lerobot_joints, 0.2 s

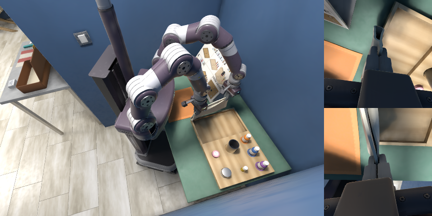R joints -43 12 38 106 -2 24 2, 299 29 162, 1 0 -100, 68 -74 1, 6. L joints -3 24 35 86 -1 36 46, 464 172 163, 0 1 -100, 67 -74 -1, 5. Torso joints 764. Base. Camera 275 -480 973, -20 51 -84, 96 25 -7
{"right_j1.pos": -42.9, "right_j2.pos": 12.1, "right_j3.pos": 37.9, "right_j4.pos": 105.7, "right_j5.pos": -1.6, "right_j6.pos": 23.9, "right_j7.pos": 1.6, "right_grip.pos": 7, "left_j1.pos": -2.8, "left_j2.pos": 23.8, "left_j3.pos": 34.5, "left_j4.pos": 85.9, "left_j5.pos": -1.0, "left_j6.pos": 36.0, "left_j7.pos": 45.7, "left_grip.pos": 5, "t1.pos": 764.0, "forward.pos": 0.0, "left.pos": 0.0, "turn_left.pos": 0.0}

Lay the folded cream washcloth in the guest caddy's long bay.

{"right_j1.pos": -43.9, "right_j2.pos": 16.0, "right_j3.pos": 36.6, "right_j4.pos": 101.0, "right_j5.pos": -0.8, "right_j6.pos": 25.6, "right_j7.pos": 10.2, "right_grip.pos": 4, "left_j1.pos": -2.8, "left_j2.pos": 29.6, "left_j3.pos": 31.9, "left_j4.pos": 79.4, "left_j5.pos": -0.8, "left_j6.pos": 38.9, "left_j7.pos": 37.8, "left_grip.pos": 0, "t1.pos": 764.0, "forward.pos": 0.0, "left.pos": 0.0, "turn_left.pos": 0.0}
